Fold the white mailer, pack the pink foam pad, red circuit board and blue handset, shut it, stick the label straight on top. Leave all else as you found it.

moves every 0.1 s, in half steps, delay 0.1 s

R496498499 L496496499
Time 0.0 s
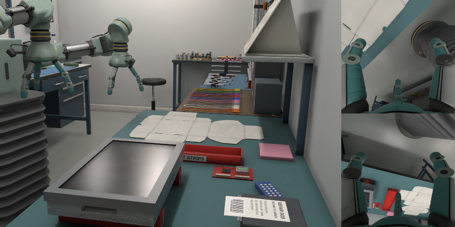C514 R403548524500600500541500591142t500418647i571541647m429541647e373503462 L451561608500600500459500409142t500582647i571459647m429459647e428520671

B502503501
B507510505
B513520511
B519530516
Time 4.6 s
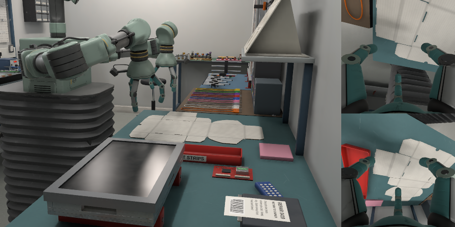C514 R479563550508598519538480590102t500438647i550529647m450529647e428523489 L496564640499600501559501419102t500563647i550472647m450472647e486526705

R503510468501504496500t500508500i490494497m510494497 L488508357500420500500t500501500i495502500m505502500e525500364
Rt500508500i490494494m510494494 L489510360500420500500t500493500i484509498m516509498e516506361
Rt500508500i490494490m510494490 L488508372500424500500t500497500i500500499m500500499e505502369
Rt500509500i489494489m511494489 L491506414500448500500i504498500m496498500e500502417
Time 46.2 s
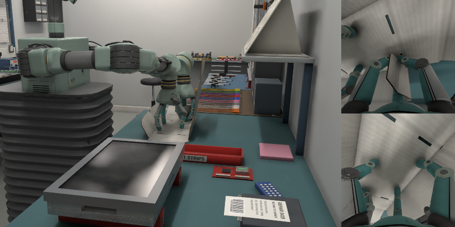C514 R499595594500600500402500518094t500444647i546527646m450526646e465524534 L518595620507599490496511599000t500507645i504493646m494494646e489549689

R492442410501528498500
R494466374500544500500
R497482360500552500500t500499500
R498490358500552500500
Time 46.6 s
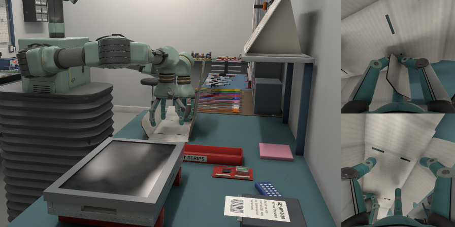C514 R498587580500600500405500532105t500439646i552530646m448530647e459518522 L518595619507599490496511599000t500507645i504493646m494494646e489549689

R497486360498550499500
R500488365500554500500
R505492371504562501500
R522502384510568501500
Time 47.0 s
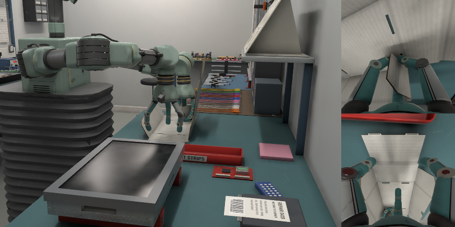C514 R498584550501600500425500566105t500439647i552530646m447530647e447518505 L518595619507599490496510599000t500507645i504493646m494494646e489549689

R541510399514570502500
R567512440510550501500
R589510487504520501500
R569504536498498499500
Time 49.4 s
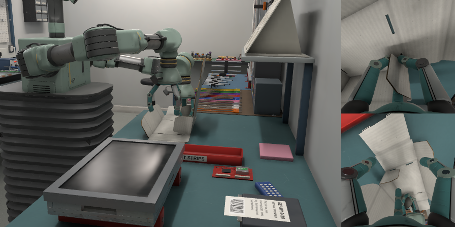C514 R497570562501600499449502586106t500439647i552530646m447531647e451511513 L518595619507599490496510599000t500507645i504493646m494494646e489549689

R386492491487428494500
R416494495490446497500
hold
R492500500
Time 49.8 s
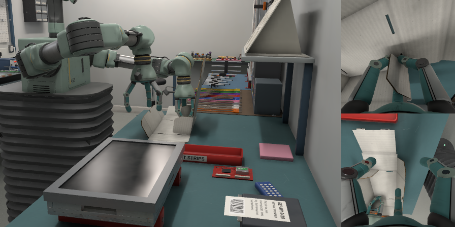C514 R478569560507600493420509559106t500439647i552530646m447531647e442507503 L518595619507599490496510599000t500507645i504493646m494494646e489549689

hold
hold
R471506494494476498500
R447516483488450497500
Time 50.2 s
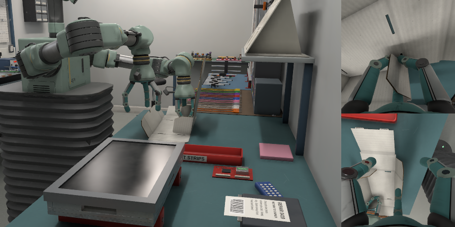C514 R478569560506600493419509558106t500439647i552530646m447531647e441507503 L518595619507599490496510599000t500507645i504493646m494494646e489549689

R455542469485434496500
R488566459483434495500
R519578462479434492500
R533574470477436487500
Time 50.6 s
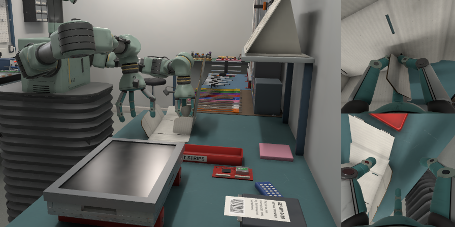C514 R472578554514598487403516519106t500439647i552530646m447531647e437508499 L518595619507599490496510599000t500507645i504493646m494494646e489549689

R549560489472438480500
R561542505473442472500
R568520509481452472500
R568502502490466476500e507500506
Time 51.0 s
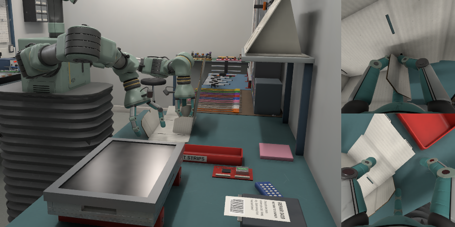C514 R482588552534592480408529476106t500439647i552530646m447531647e441511501 L518595619507599490496510599000t500507645i504493646m494494646e489549689

R568490494504484485500e492504492
R567486490516500488500
R560488494534524491500
R549492503543546493500
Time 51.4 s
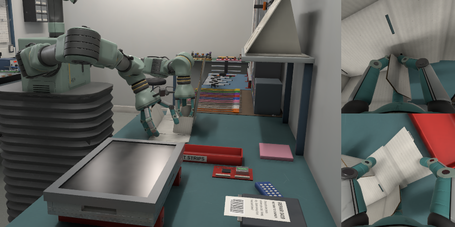C514 R495586552545588487413540470107t500439647i552530646m446532646e440512500 L518595619507599490496511599000t500507645i504493646m494494646e489549689

R530496519548558499500m501498500
R513496535545560504500m501497500
R495500548536558512500
R483502555530556519500
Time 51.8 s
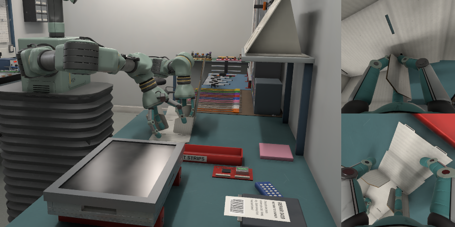C514 R500586556542591498411542515105t500439647i552530646m448531647e440520498 L518595619507599490496510599000t500507645i504493646m494494646e489549689

R472506555521550520500
R467506551513544520500
R463506542506534516500m498500500e532496534
R461508535500528515500e528490533
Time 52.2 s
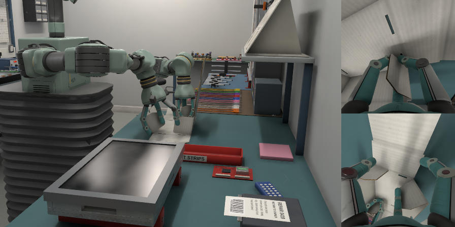C514 R494587566530596498416527548105t500439647i552530646m448529647e446522504 L518595619507599490496510599000t500507645i504493646m494494646e489549689

R458516532498528514500m498501500e528498533
R458518532498528514500m499502500
R480480519498514514500 Li487512491
R505438505498500514500m499503500
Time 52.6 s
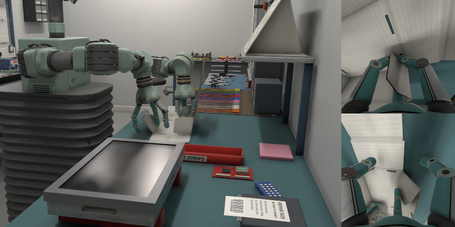C514 R485589572520598493424520562106t500439647i552530646m446529647e451522510 L518595619507599490496510599000t500507645i504493646m494494646e489549689

R523408500496492513500
R523408500496492515500m500502500
R502428471503490518500
R478452431514490518500m501500500
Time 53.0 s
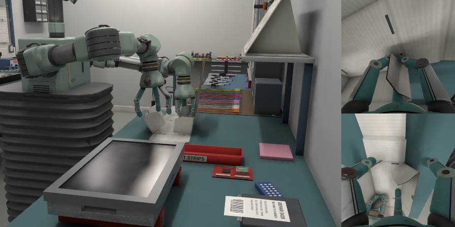C514 R488573572511599491420514559106t500439647i552530646m446531647e453512514 L518595619507599490496511599000t500507645i504493646m494494646e489549689

R454480398524490517500
R445498385531490517500
R449516384531484517500
R465530388529478514500
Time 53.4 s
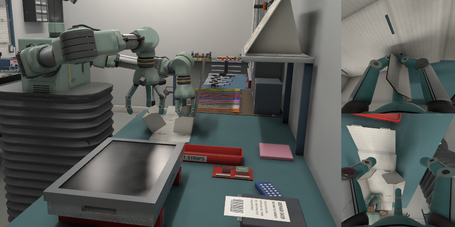C514 R479570554500600507416496554106t500439647i552530646m447531647e438512498 L518595619507599490496510599000t500507645i504493646m494494646e489549689

R490552408524472511500
R514566429519468505500
R519550462512476503500
R511522484
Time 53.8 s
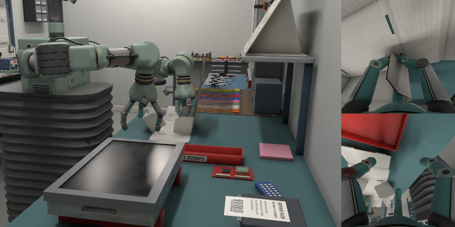C514 R477578539492597521409484538106t500439647i552530646m447531647e425521487 L518595619507599490496510599000t500507645i504493646m494494646e489549689

hold
hold
R502500501
hold
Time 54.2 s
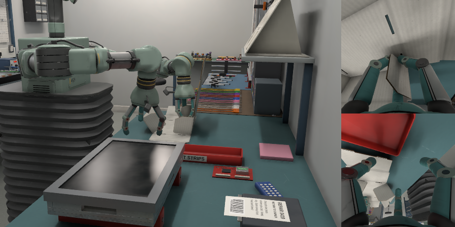C514 R478581537490597522407483533106t500439647i552530646m447531647e425522487 L518595619507599490496510599000t500507645i504493646m494494646e489549689

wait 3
R518516497500496500500
R531532492500492500500
R533542493500492500500
R524542496500494500500
